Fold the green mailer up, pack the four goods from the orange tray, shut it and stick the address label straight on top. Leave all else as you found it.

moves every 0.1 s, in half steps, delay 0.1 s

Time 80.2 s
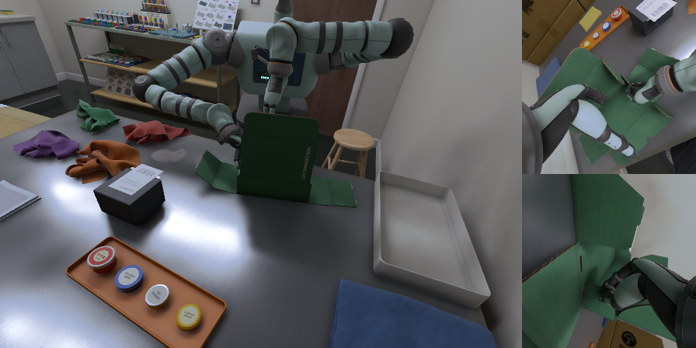C537 R492621410497562422600499496000t509531604i517542605m503541605e404584473 L509581425507593537516463591081t513510603i518411604m503411605e585527438

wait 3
Lt500503499i500496498m500498499
Lt500510495i500489494m500492496
Lt500516490i500486491m500485491
Lt499517488i500483488m500483489
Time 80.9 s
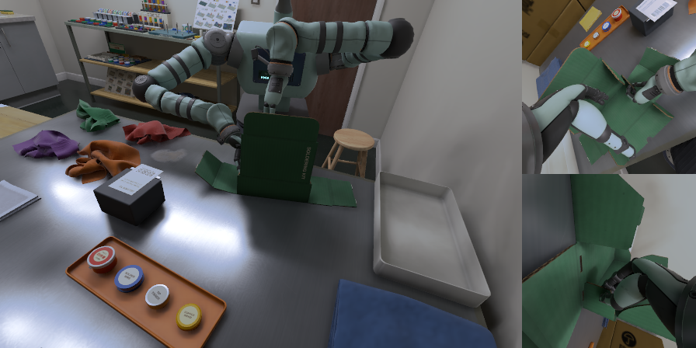C537 R492621410497562422600499496000t509531604i517542605m503541605e404584473 L509580425507593537516463591081t513516601i518405601m503406603e585527438

Lt498512490i500487490m500489491
Lm500492493
Li500497497
Lt500501499
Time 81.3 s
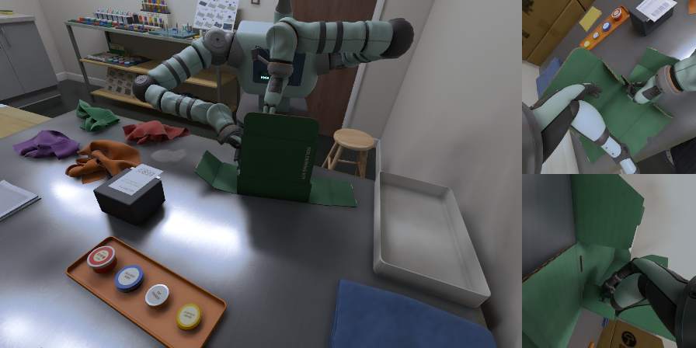C537 R492621410497562422600499496000t509531604i517542605m503541605e404584473 L509580425507593537516463591081t511530590i518390590m503392592e585527438

Lt502501499i503498499m501506507
Li504492494m501502505
Li504492494m501500504
Li502493493m500495499
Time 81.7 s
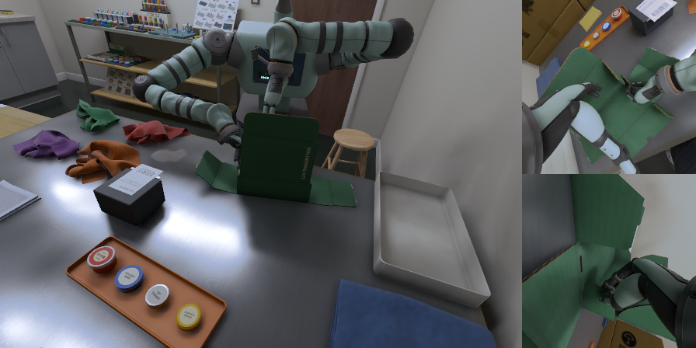C537 R492621410497562422600499496000t509531604i517542605m503541605e404584473 L509580425507593537516463591081t512531589i520387588m504393596e585527438

Li501496496m500494499
Lm500494499
Lm500494498
Lm500494497
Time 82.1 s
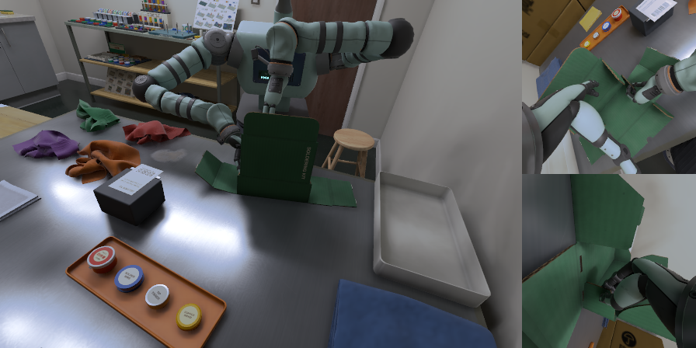C537 R492621410497562422600499496000t509531604i517542605m503541605e404584473 L509580425507593537516463591081t513531589i522380581m504385595e585527438

Lm500494497
Lm500495497
Lm500495497
Rm501495497 Lm500495497
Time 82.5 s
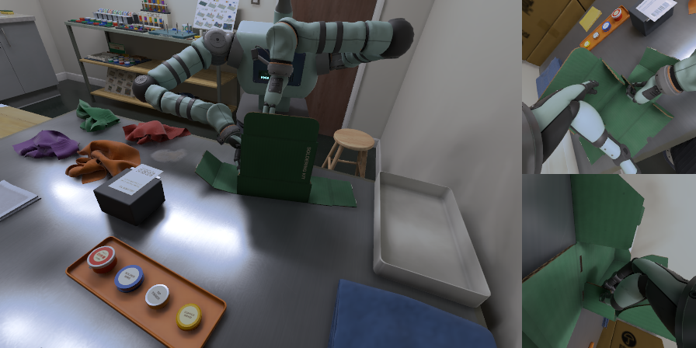C537 R492621410497562422600499496000t509531604i517542605m503541605e404584473 L509581425507593537516463591081t513531589i522380581m504379591e585527438

Lm500495497
L501498494m500495496
L497498464502500501500
L492500433506500501500
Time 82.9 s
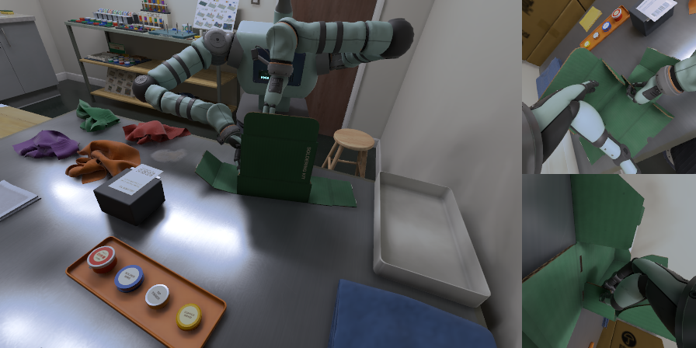C537 R492621410497562422600500496000t509531604i517542605m503541604e404584473 L509580423507593537516463591081t513531589i522380581m504372587e584528438

L489504418510500499500
L490508416511500497500
L492522420513500498500m500498496
L496536426513500498500m500495493
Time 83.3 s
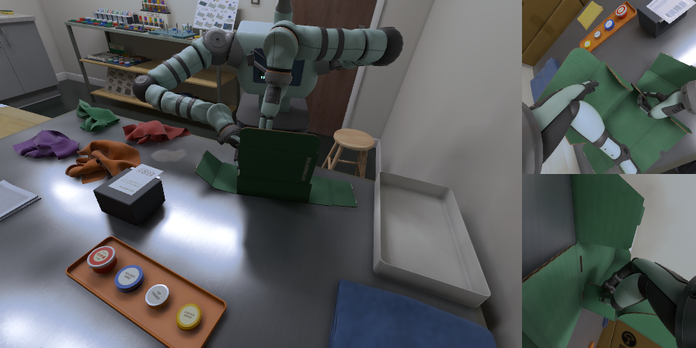C537 R492621410497562422600500496000t509531604i517542605m503541604e404584473 L507582406508589545515454588081t513531589i522380581m504373588e575535436

L504552440513500498500m500495492
L513562457513500498500m499494492
L527564485513498498500m498497495
L539560517511498497500m497500502
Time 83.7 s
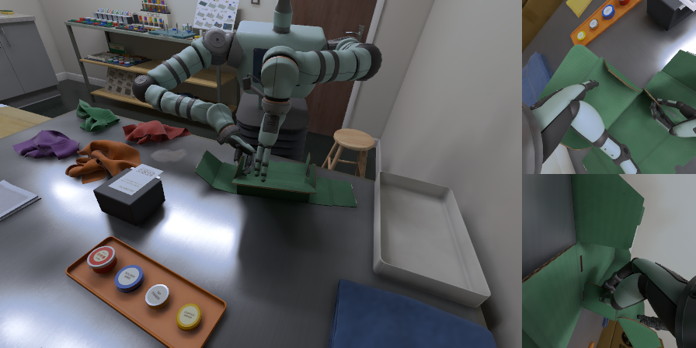C537 R492621410497562422600499496000t509531604i517542605m503541604e404584473 L508594395510583554514445582081t513531589i522380581m505367579e569545435

L545544542510500499500m497505508
L546526558509500500500m497505508
L539514557507500499500m498509511
L530508549m500514516
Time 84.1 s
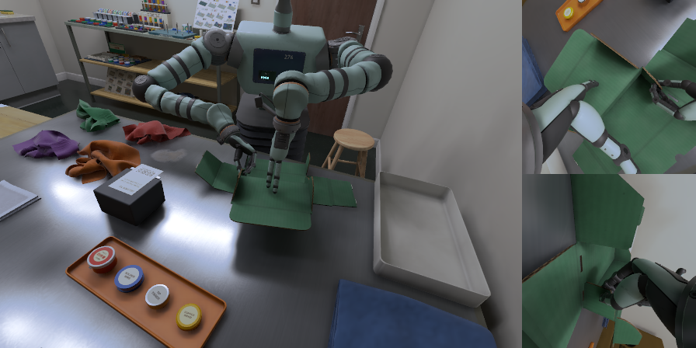C537 R492621410497562422600499496000t509531604i517542605m503541604e404584473 L516602402510580559514440579081t513531589i522380581m502367580e579548434

L520510539m501514515
L514516533m502513514
L508522527m503508509
L503526523m504506506
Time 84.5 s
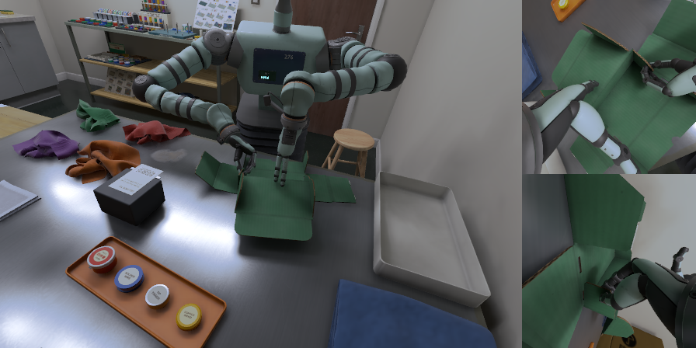C537 R492621410497563422600499496000t509531604i517541605m503541604e404584473 L521605411510581558514441579081t513531589i522380581m502370585e589548435

L503530520m506501501
L503534520m508501501
L503530515513500498500i500502503m509505506
L502526508i500507508m511510512
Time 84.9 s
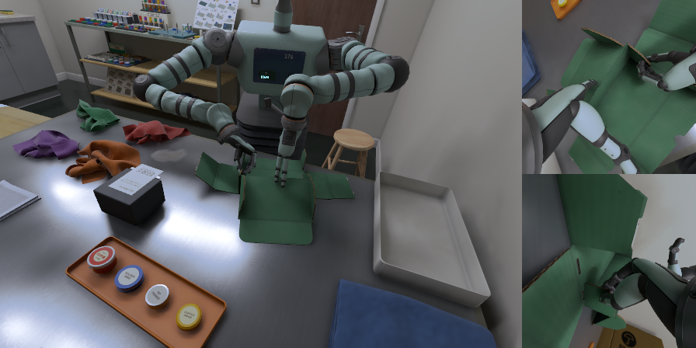C537 R492621411497562422600500496000t509531604i517541605m503541604e404584473 L522608414509583555514444582081t513531589i522376577m502364576e590549435

Rt506518493i499488495 Li500512513m511513516
Li500512514m510514516
R500500496500500500500 Li499513514m510514516
Li498513514m509514516
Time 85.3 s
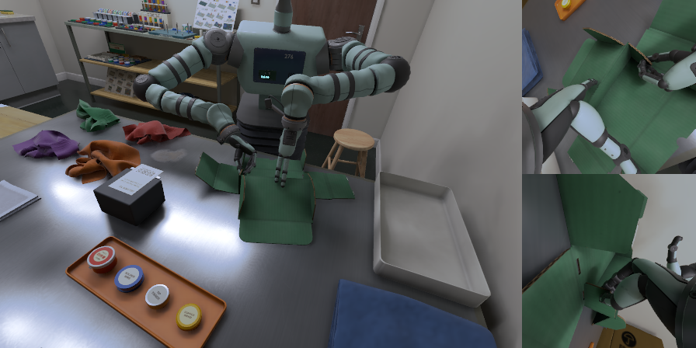C537 R492621411497562422600500496000t509530604i516541605m503541604e404584473 L522608414509584553513446583081t513531589i524377579m504366578e591549435

Li496513513m508514515
Li495511511m507515515
R500498500500500500500 Li495509509m506515515
Li494508508m505515515
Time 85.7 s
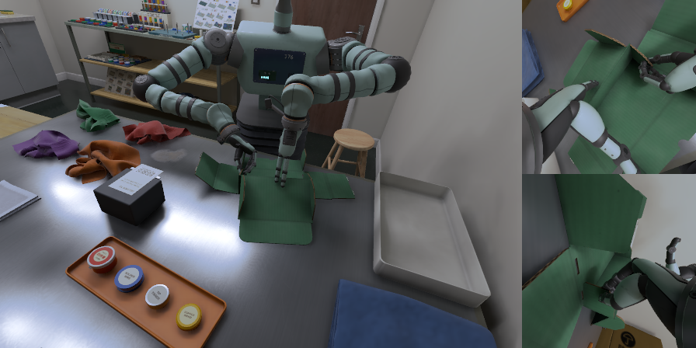C537 R492621411497562422600499496000t510531604i516541605m503541604e404584473 L522608413508585553513447584081t513531589i523379581m505367581e591549435

Li494506506
R501500498 Li495505505
Rt504518493i500489495 Li496504504
Rt502509497i500495498m500498499 Li497504504m507514514
Rt500499500i500501500m500501500 Li498504504m508514514
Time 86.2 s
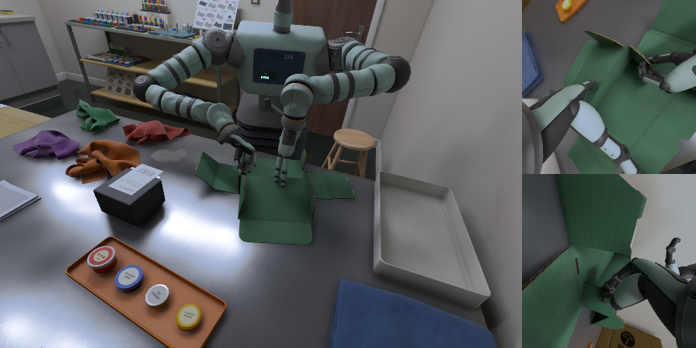C537 R492621411497562421600499496000t510530604i517541605m503541604e404584473 L521608414509584553514446583081t513531589i522378580m503367580e591549435

Li499506505m509514514
Rt500499500i500502501m500502500 Li500507507m510513514
Rt501499500i500503501m500503500 Li500509509m510512513
Rt501498499i499507501m500504500 Li499508509m510511513
Rt502491500i499515500m500512501 Li499505507m509511513
